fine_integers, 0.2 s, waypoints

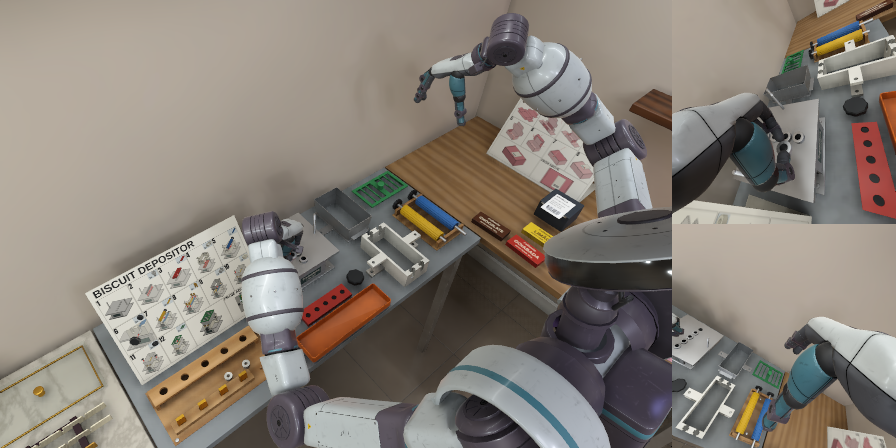R 623 -356 1397, 0 0 -100, 100 0 0, 119, tips 21 -14 152, 30 130 154, 6 130 155. L 742 65 990, 0 0 -100, -51 86 0, 9, tips 24 -37 134, 26 -78 136, 8 -54 86. Base. Camera 27 564 2052, 50 -47 -73, -66 -75 4
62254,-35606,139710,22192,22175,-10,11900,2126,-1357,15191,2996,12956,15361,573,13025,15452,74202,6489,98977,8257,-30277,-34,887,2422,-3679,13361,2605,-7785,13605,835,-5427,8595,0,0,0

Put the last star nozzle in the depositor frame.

62226,-35608,139691,22194,22181,7,11900,2125,-1353,15192,2996,12954,15362,572,13023,15453,79335,4489,99184,8561,-30312,17,0,2520,-4928,12802,2800,-6634,13013,834,-5425,8553,11,1,1
